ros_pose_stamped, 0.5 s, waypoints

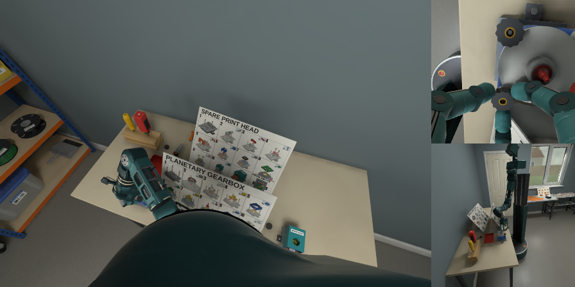R 423 223 95, 0 0 -100, 54 -84 0, 23, tips 0 -19 153, 16 9 154, -19 11 153. Base. Camera 99 -17 861, 55 -13 -82, -23 -97 0
pose: {position: {x: 0.4232, y: 0.2234, z: 0.0953}, orientation: {x: -0.960, y: -0.280, z: -0.001, w: 0.001}}
gripper: {position: 0.0231}
thumb: {thumb_x: 0.0000, thumb_y: -0.0192, thumb_z: 0.1530}
index: {index_x: 0.0164, index_y: 0.0095, index_z: 0.1536}
middle: {middle_x: -0.0186, middle_y: 0.0107, middle_z: 0.1534}
base: {forward: 0.0000, left: 0.0000, turn_left: 0.000}

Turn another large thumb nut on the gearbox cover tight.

pose: {position: {x: 0.4230, y: 0.2230, z: 0.0944}, orientation: {x: -0.960, y: -0.280, z: -0.001, w: 0.001}}
gripper: {position: 0.0044}
thumb: {thumb_x: 0.0000, thumb_y: 0.0005, thumb_z: 0.1418}
index: {index_x: -0.0079, index_y: -0.0047, index_z: 0.1367}
middle: {middle_x: 0.0062, middle_y: -0.0041, middle_z: 0.1373}
base: {forward: 0.0002, left: 0.0000, turn_left: 0.000}
